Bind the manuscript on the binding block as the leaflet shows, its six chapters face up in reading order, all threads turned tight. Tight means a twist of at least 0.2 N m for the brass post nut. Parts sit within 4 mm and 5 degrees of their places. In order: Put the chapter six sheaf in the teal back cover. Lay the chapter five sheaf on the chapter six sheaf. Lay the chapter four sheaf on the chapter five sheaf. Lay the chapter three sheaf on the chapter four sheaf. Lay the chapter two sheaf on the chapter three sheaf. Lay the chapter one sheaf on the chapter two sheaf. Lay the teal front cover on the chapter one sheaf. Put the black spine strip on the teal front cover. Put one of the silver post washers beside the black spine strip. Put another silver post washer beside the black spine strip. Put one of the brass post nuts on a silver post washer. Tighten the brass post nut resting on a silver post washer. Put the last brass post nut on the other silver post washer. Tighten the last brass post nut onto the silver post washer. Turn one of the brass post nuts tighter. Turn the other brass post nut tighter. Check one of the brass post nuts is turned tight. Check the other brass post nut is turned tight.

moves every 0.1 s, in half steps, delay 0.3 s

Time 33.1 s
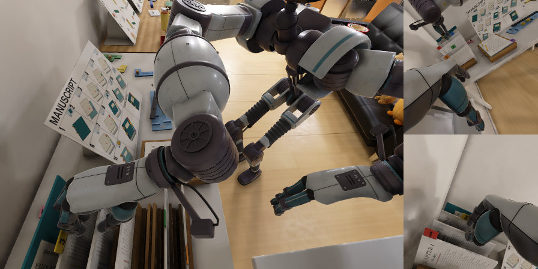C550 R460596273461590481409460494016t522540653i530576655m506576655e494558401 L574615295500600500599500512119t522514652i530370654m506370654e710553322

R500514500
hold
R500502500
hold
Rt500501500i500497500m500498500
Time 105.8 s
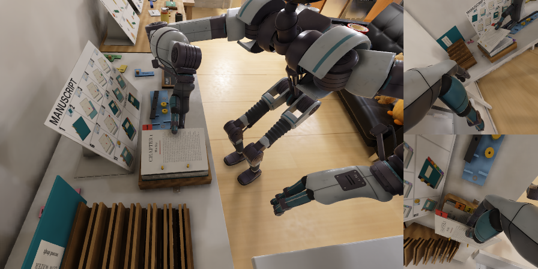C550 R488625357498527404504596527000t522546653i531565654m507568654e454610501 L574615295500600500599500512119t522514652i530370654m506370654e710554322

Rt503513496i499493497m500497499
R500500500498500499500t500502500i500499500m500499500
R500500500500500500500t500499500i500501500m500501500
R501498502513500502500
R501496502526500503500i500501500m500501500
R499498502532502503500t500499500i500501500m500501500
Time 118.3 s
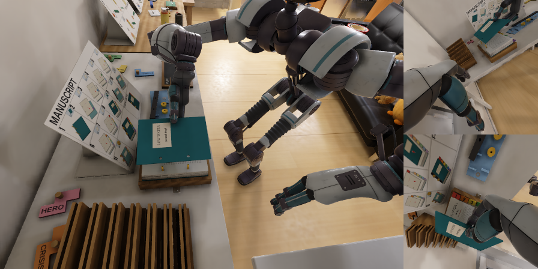C550 R488614357498518402503598518000t522547653i530566654m506567653e456619501 L574615295500600500599500512119t522514652i530370654m506370654e710554322

hold
hold
R502512499501498504500e498496501
R501522498502496508500
R501516498502498508500
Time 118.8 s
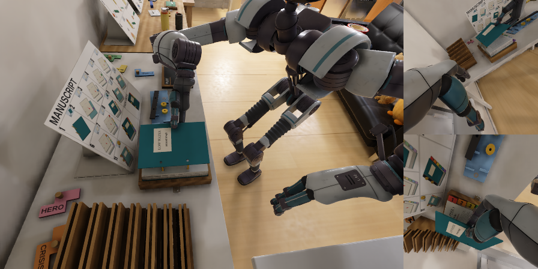C550 R488619357497518402505598517000t522547653i530566654m506567653e458622503 L574615295500600500599500512119t522514652i530370654m506370654e710554322

hold
R501500502500500500500
hold
hold
R499500498502500499500
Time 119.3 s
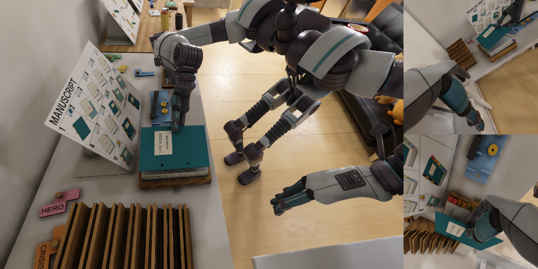C550 R488622357498519402500598519000t522547653i530566654m506567653e458622502 L574615295500600500599500512119t522514652i530370654m506370654e710554322

R501502498504500501500
R501502498504500501500
R499502498504500501500
R500502500
R500504500504500501500
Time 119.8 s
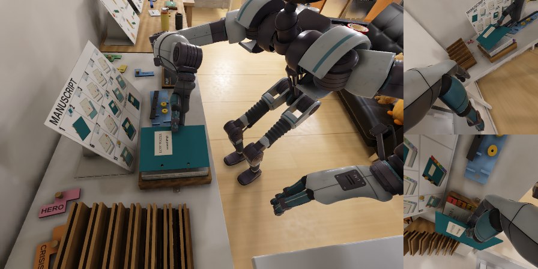C550 R488622357498521402500598521000t522547653i530566654m506567653e457622502 L574615295500600500599500512119t522514652i530370654m506370654e710554322

R501504498506500500500
R501502496506500500500
R501502498504500501500
R500500500
hold
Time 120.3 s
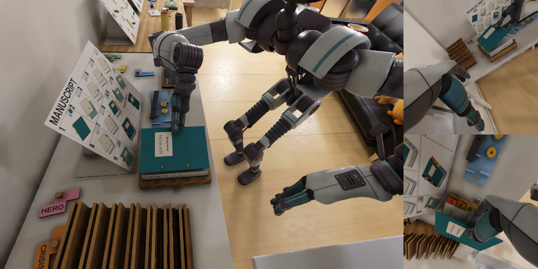C550 R488623357498525403499597525000t522547653i530566654m506567653e457620499 L574615295500600500599500512119t522514652i530370654m506370654e710554322

Rt504522492m500497499
Rt503516494i499492496m500498499
R500500500t501506499i500497499m500499500
Rt500499500i500501500m500500499
R501498502511500501500m500501500
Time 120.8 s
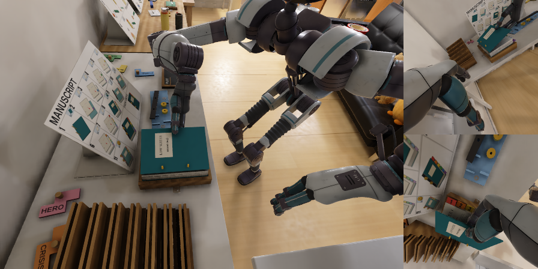C550 R488624356498527404499596527000t522547653i530566654m506567653e456620498 L574615295500600500599500512119t522514652i530370654m506370654e710554322

R501496502523500501500t500500499i500501500
R499496502530502504500t500500499m500501500
R499500502533502505500t500497500i500502500m500503500
R500502506533500505500t500494500i500507500m500506500
R500502508530500504500i500509500
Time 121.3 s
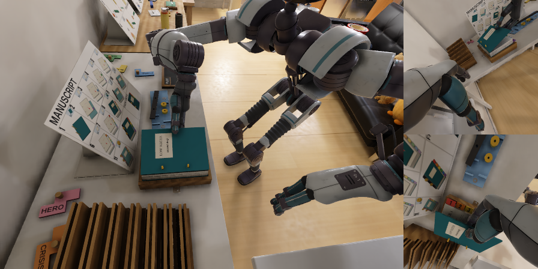C550 R488624357497537407498593537003t522545653i530568654m506569654e455616494 L574615295500600500599500512119t522514652i530370654m506370654e710554322

R499502511526500503500t500497500i499508500m500504501
R498502513523500501500i499504500e496464472
R499500517521500502500i500499500e494460485
R498498521518500503500e494458493
R497494524515500502500i500498500e494458500
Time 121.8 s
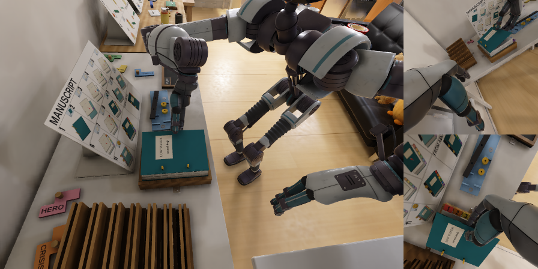C550 R488626360495560420495580560017t522540653i530578654m506576654e453606482 L574615295500600500599500512119t522514652i530370654m506370654e710554322

R497490524513500500500e494456502
R497486520511500501500e496456499
R500486513508500500500e496460501
R500490506
hold
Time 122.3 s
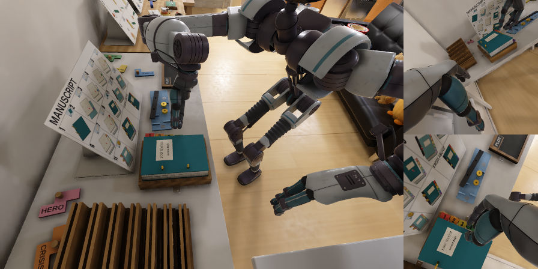C550 R487624366494570429494570571016t522540653i530576654m506576655e451595481 L574615295500600500599500512119t522514652i530370654m506370654e710554322

hold
hold
R495498504502494501500t499496500i500504500m500504500e498484507
R491496511506488500500t499493500i500508500m500508500e498470513
R486494517508484500500i500507500e497460520
